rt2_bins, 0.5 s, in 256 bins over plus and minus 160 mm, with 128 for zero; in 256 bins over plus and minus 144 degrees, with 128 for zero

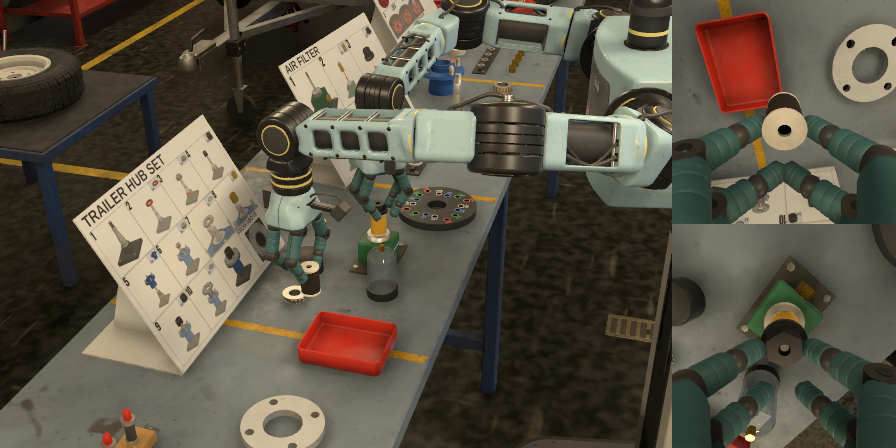R 482 1 124, 0 0 -100, -89 -45 0, 25, tips 19 -21 131, 19 21 131, -19 16 131, -19 -16 131. L 578 313 191, 0 0 -100, 36 93 0, 22, tips 18 19 131, 19 -19 130, -19 -5 125, -19 5 125. Base. Camera 340 1418 904, 14 -86 -50, -99 -14 -4

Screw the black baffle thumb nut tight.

0 129 128 128 128 128 122 248 128 150 119 128 97 112 128 103 113 128 153 113 128 128 128 128 128 128 238 128 128 128 128 128 128 128 128 128 128 128 128 128 128 128
